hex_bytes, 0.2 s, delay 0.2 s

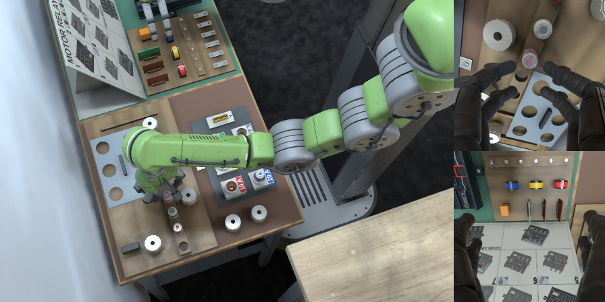R -178 1053 805, 0 100 0, 33 0 -94, 126, tips 18 -74 147, 18 74 147, -18 74 147, -18 -74 147. L -151 1182 380, 1 100 0, -77 1 -63, 30, tips 19 23 146, 18 -23 146, -18 -23 146, -18 23 147. Base. Camera 1261, 1 93 37, 100 -1 0

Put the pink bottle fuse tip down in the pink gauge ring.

800800800800800800000800800800800800800800800800800800800801805820800800800C1F800800800800800800800800800800800800800800800
